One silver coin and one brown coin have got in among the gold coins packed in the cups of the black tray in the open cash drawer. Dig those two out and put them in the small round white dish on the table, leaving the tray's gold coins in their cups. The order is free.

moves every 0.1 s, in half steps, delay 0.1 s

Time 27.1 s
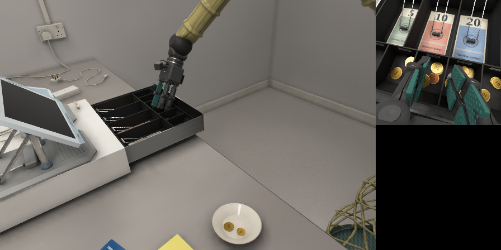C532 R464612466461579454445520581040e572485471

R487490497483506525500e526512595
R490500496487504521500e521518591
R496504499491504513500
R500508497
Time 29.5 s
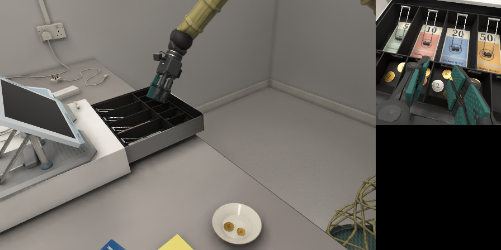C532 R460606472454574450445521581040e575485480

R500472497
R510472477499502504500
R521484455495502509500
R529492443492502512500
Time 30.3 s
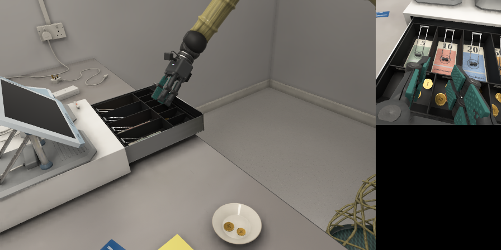C532 R468601455444564447446521582040e584480491

R506536487497500503500e491532537
R501540496e484532524
R500538497e486530519
R501524498e490522515
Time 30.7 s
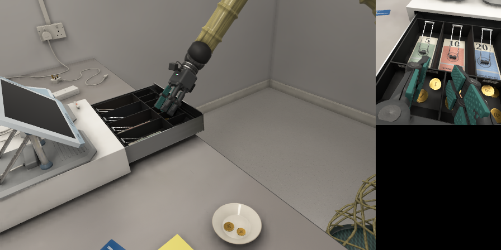C532 R469609452442562446446521581040e584486500

R503516500501500498500e495510503
R506506502504498493500e492488469
R512500505508496488500
R512496505512496484500
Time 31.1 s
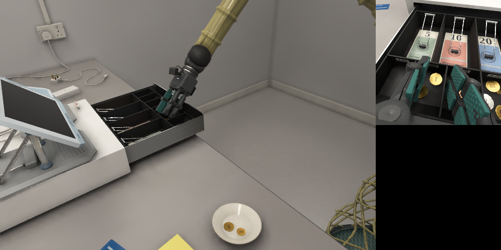C532 R470612453445564446446521581040e582487499

R509500505513496482500
R505500504510496485500
R503502505508498488500
R501504508505498491500
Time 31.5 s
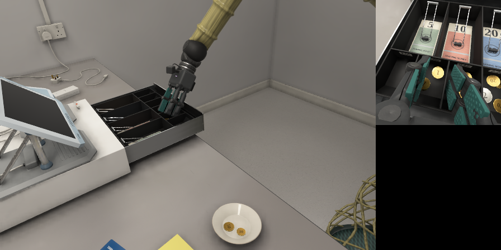C532 R472612454454573450445521581040e578480480

R496504510505498494500
R494504513
R492504515
R492504515
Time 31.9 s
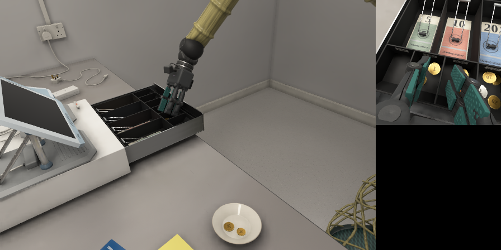C532 R471612456458577452445520581040e576480473

R491502513
R493500508
R497496503
R495486506497502503500
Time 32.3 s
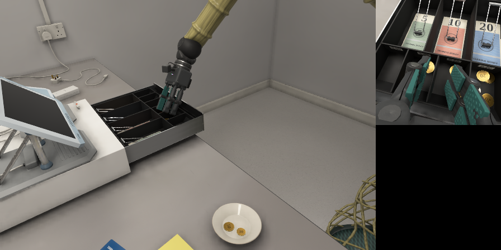C532 R470612458458577452445521581039e576481474

R492476509495502506500
R492472509496502507500
R493474508
R495482503499500502500
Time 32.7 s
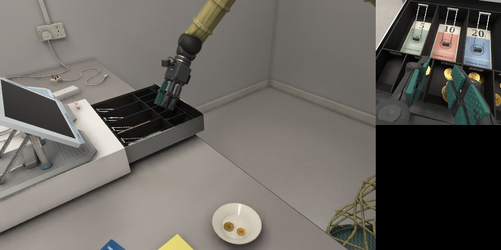C532 R468607460454574451446521581040e578480477

hold
R500500500
hold
R501500498
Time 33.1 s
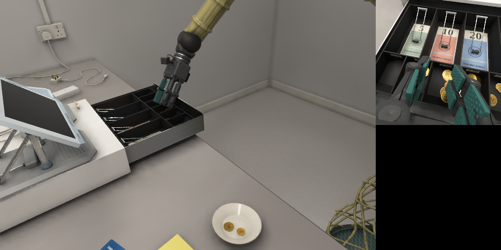C532 R468606461454574451446521581040e579479478

R500510494497502503500
R498522490496502507500
R498524493496500507500
R500520497
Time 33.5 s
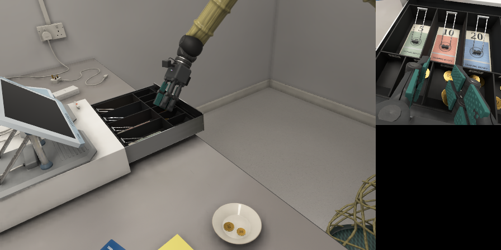C532 R467609460452572450446520581040e579481482

R500512497499500502500
R501508498
hold
R501502498
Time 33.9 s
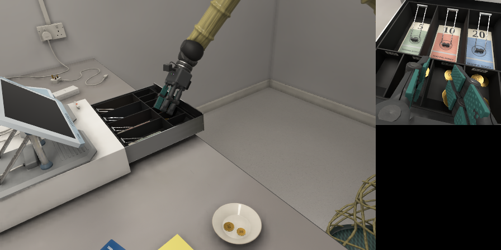C532 R467612459451570449445521581040e578484486

R504502493
R506502490e500496494
R507500492e500496494
Re501498498
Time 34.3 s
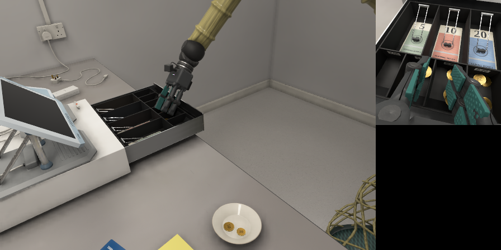C532 R468612458451570449445520581040e578483486

R500496497499502502500
R497492497496502505500
R496496499495502506500
R497502500496502505500
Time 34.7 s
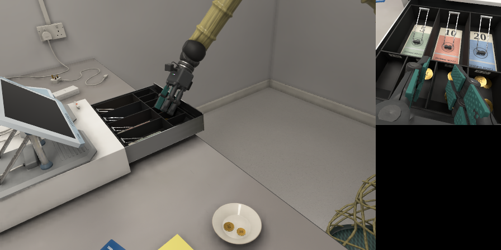C532 R468611458449568448446521581040e579483488

R498506499497500503500
R500508497
hold
hold
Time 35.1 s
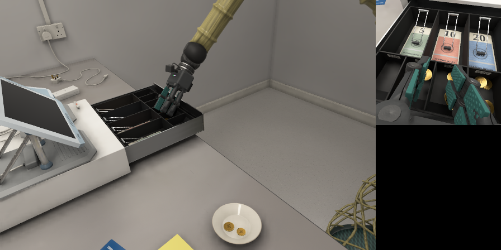C532 R468612457447567448445521581040e580485493

R503504497
R505504491
R506504490
R506504490
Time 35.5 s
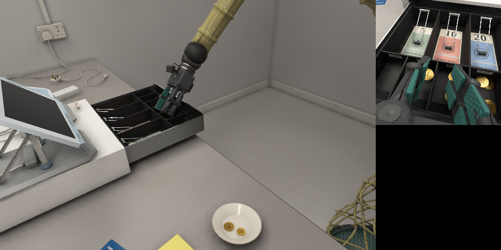C532 R468612457447567448446520581040e580485493

hold
R503500497
R500490500500500497500
R500480503502500494500
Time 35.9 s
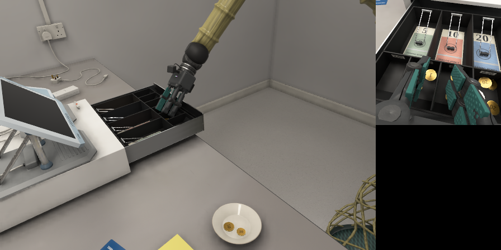C532 R469612456447567448446521581040e581485494

R498474509504498493500
R494474519508498491500
R491482522508498491500
R493490517505498491500
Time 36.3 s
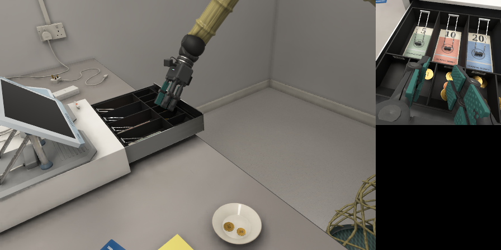C532 R468607459452572450446520581040e580480484

R495496512
R499498504
hold
hold
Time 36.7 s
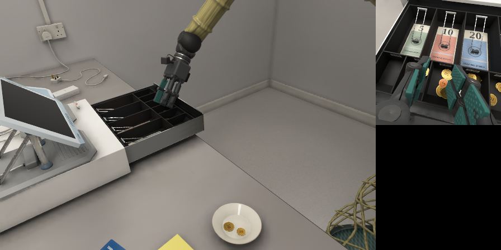C532 R468606461454574450446521581040e579479478

R502510489499500504500
R504518480496502507500
R506522481495502506500
R503520487496500505500
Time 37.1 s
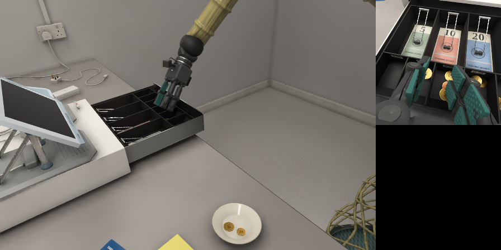C532 R468609458451571449446521581040e579480482

R502516494
R503512497499500502500e496508507
R501506498e497504500
R501502498e498500499
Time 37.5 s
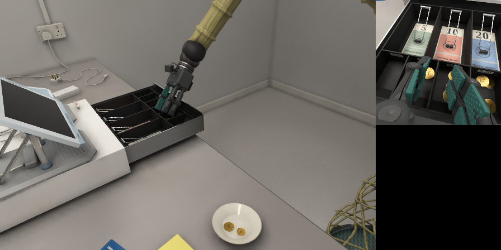C532 R469612457450570448445521581040e579483487

R505502497503500497500e498496490
R510502495504500495500e499492480
R511500494502500494500
R508500494501498496500
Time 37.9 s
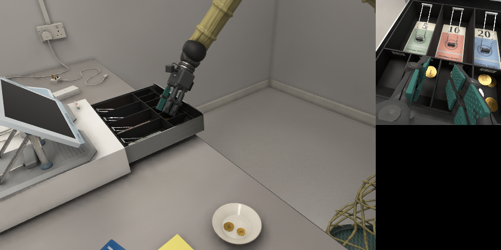C532 R470612456452572450446520581040e579482485

R504500495
R501498498501500498500
R500490500
R499482502
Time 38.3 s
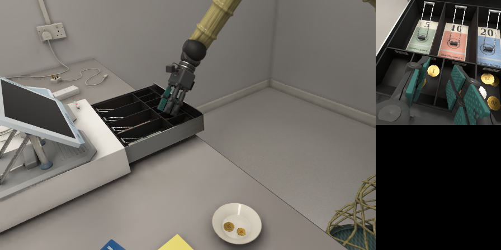C532 R471612456453573450446521581040e578481482

R494478510501500498500
R487478518
R486482519501500498500
R487488521
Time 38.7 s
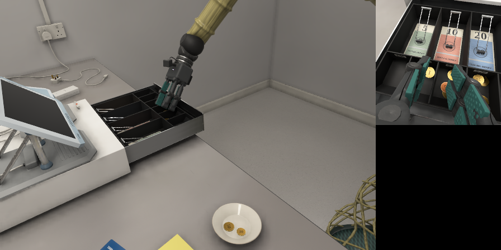C532 R469607458454573450446521581040e579479479

R492492512
hold
hold
R504510490499500502500
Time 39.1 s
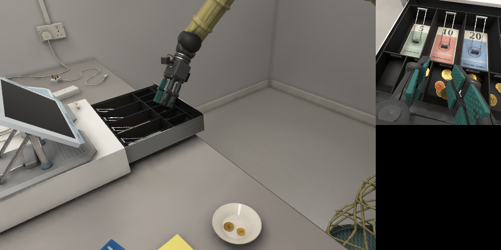C532 R468606461454574451446521581040e579479478

R509520481496500505500
R509522481
R506520487
R502516491499500502500
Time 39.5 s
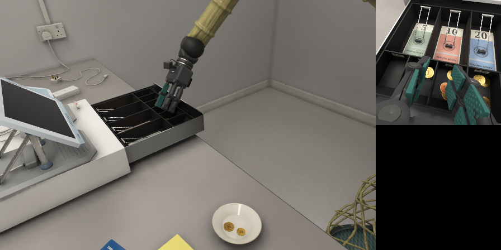C532 R469609458453572450445521581040e579481482

R501512496
R502506501
hold
R504500495501500498500
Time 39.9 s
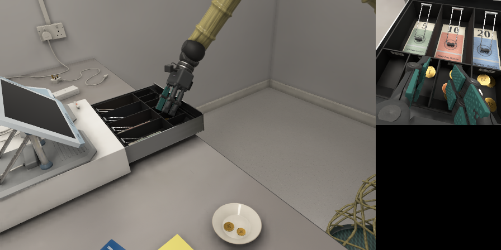C532 R469612457452571449445521581040e578482484

R507502495503500497500
R510500495504498495500
R508500497504498493500
R503500497502500494500
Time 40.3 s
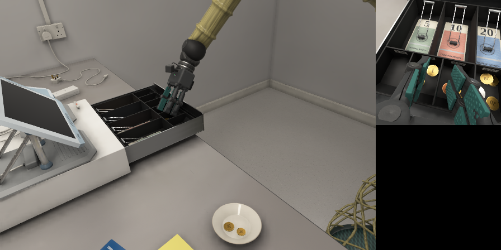C532 R471612456454574450445521581040e578481481

R500498497
R500492500505498494500
R502488501509496487500
R502490501514494478500
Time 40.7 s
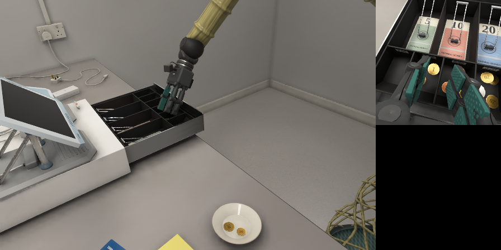C532 R471611456458577452445521581040e577480475

R503498505518494473500
R503508505518494476500
R502516504514496481500
R502516501508498488500
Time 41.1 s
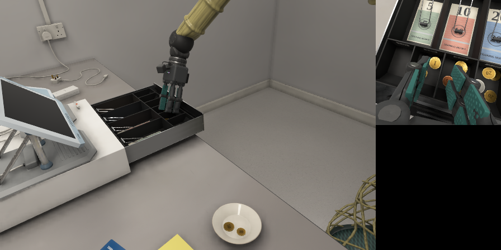C532 R472612457475588461445521581040e572480453

R500510500
R500504500
R500502500499500502500
R497500497498502506500
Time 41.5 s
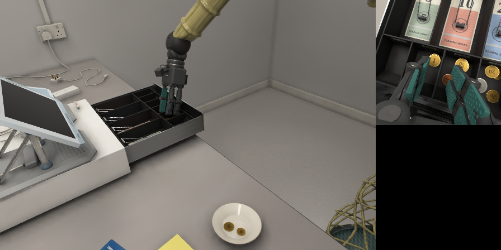C532 R472614457478590462446521581040e570483449

R494498498495502509500
R493498499494502510500
R493500499494502510500
R496500499495502506500
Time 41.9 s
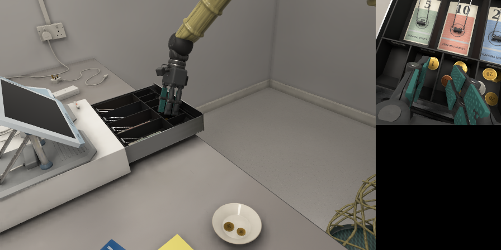C532 R471613457472587459445520581040e571482454

R498498499
R501492498497500503500
R502484501498500506500
R498476509492504512500
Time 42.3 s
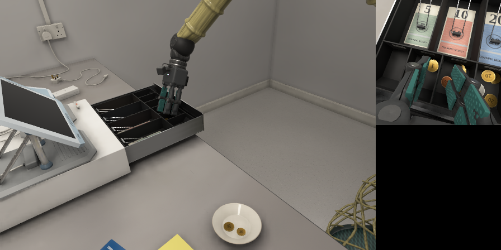C532 R470612457469585457445521581040e572481458

R491474511487506518500
R488478516486504519500e524494582
R488482519487504518500e522500578
R492488512492504512500
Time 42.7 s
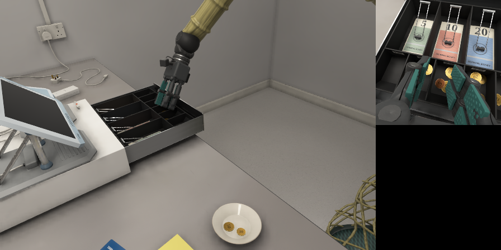C532 R468607460457577452445521581040e577479471

hold
R500498497
hold
hold
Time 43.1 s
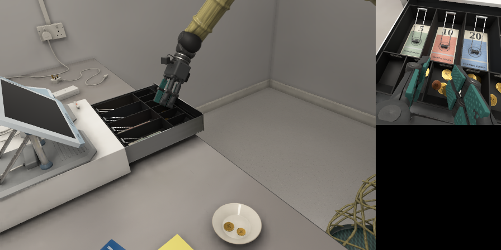C532 R468606461454574451446521581040e579479477

R500486500
R500474500500496500500
R503476497504486501500
R503488497510478501500
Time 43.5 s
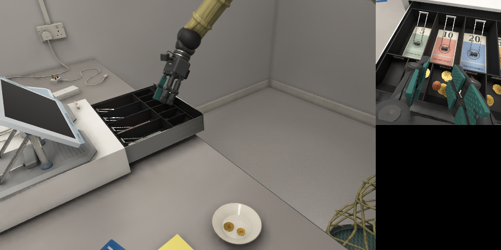C532 R468602461455574450444520580040e580478477

R500494497513470501500
R500492494513466501500
R502490494513466503500
R504490495513464503500
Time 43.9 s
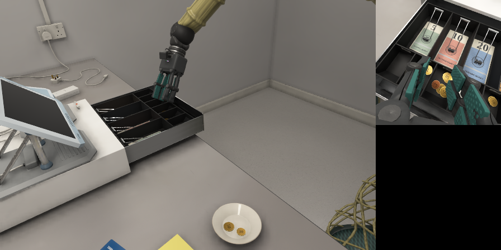C532 R468601460466578448426512567040e578478472

R504492495514464502500
R502494494514466502500
R502494491513466501500
R504494493513466501500
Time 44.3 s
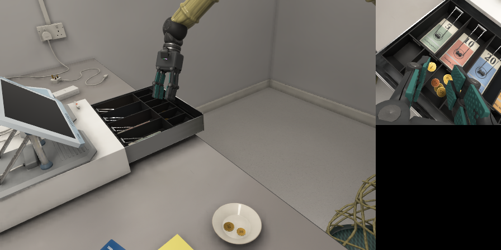C532 R469599459478583449411504545040e576479469

R504500493514466502500
R502504491514464502500
R504506493511464502500
R502508494511466502500
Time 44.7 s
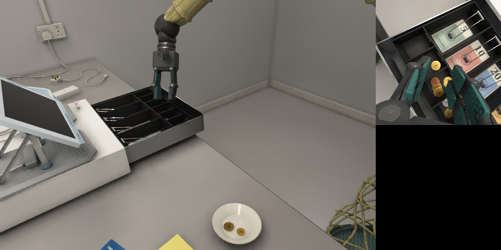C532 R470599457490588454402499520040e573481464

R503508497514466502500
R501508496514466502500
R501508496514466502500
R503510497514466502500
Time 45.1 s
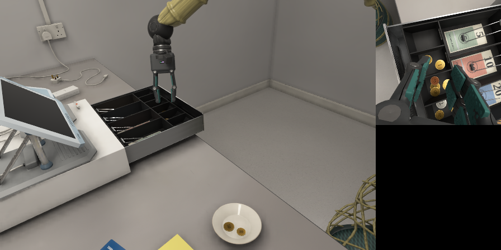C532 R470601457500592461400497493040e570484461

R503510497514464502500
R501508498514464502500
R501508498514466502500
R503510497514466502500
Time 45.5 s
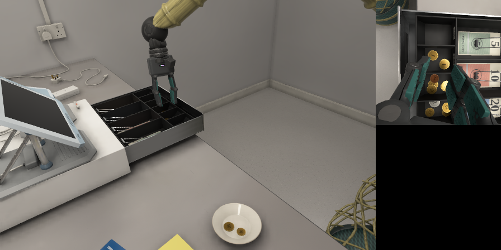C532 R470603456507596473406497466040e568486456

R503508497511466502500
R501506498511470502500
R500504500507482501500
hold
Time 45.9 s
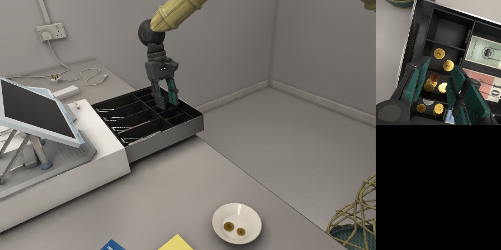C532 R471605456511598483417500445040e567487452

hold
hold
R501510498500500500488
R503524497
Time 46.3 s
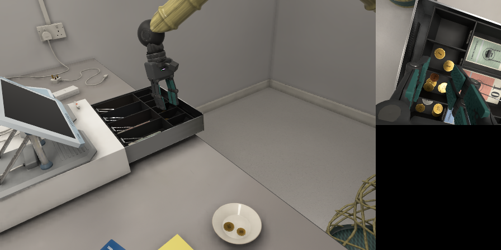C532 R471605456511598484417500444040e566487451

R501534498
R500534500502500501500
R500534500
R500542500
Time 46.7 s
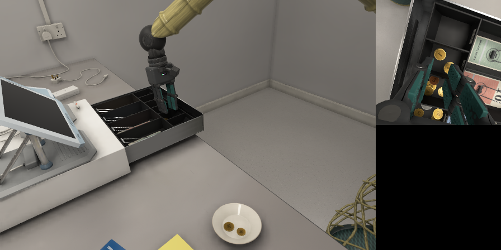C532 R471609456510598484417499444029e565489451

R500550500
R502554501
R502556501
hold
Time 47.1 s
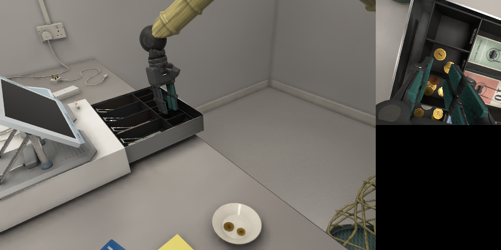C532 R471610455509598485417499444030e565489451

hold
R502550501
hold
R502538501
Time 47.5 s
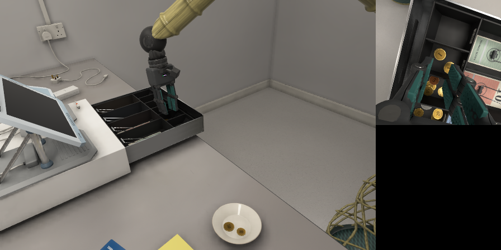C532 R471610456509598485417499444030e565490451

R502512501
R502494501e504494493
R500490503
R499488502
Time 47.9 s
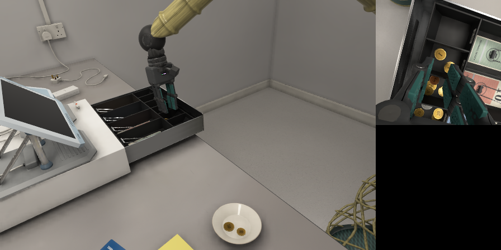C532 R471609456511598484417500444028e565489450

R499492502
hold
hold
hold
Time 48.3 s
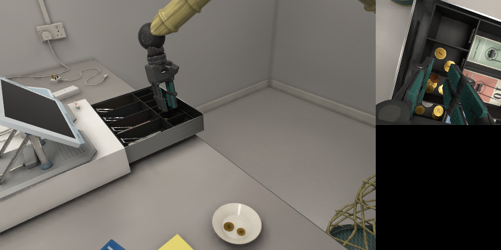C532 R471608456511598484417500444028e566488450

R500508500
R500518500
R500524500
R501526498
R503522497
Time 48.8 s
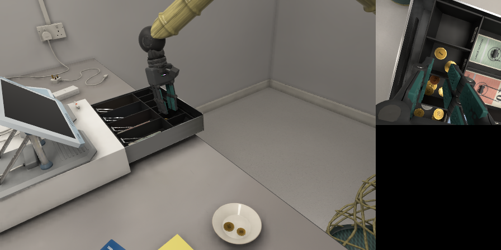C532 R471611456511598484417500444028e565490450

R503520497
R503518497
R503516497
hold
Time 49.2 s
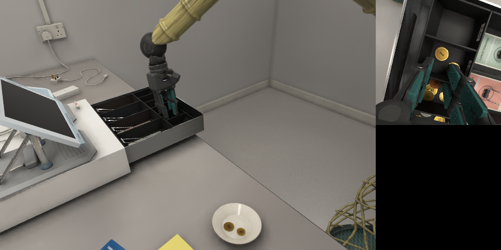C532 R471615456510598485417500444028e563491450

hold
R501502498
hold
R501502498498500499490
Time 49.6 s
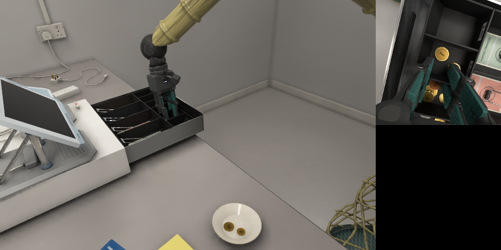C532 R471616456510598485417500444028e563492450

R501500498498500499490
R501500498500500500490
R501498498500500500494
hold
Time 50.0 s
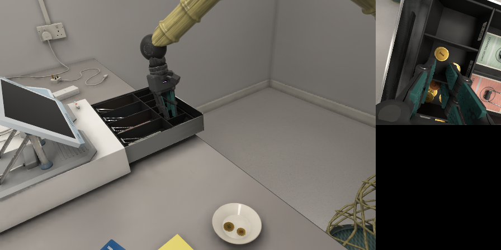C532 R471616456510598484417500444020e563492450

hold
hold
hold
hold
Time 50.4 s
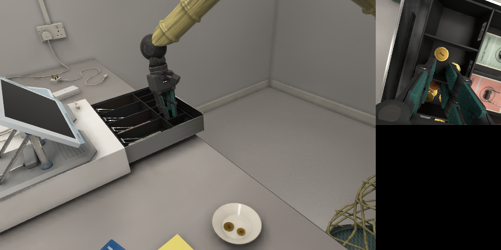C532 R471616456511598484417500444020e563492450

R500492500
R500484500
R500472500
R500460500
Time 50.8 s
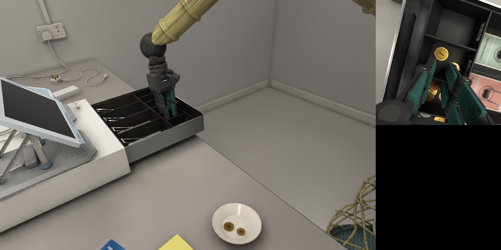C532 R471614456511598484417500444020e563491450

R500448500
R502444494498502499500
R513452467494512500500
R528464434489520501500
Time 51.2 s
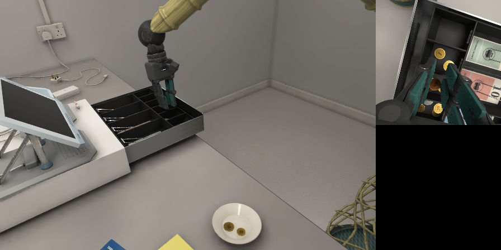C532 R471604456511598484417500445020e567486450

R537474413486526501500
R539484404484528500500
R541492402483528498500
R541496402483530498500
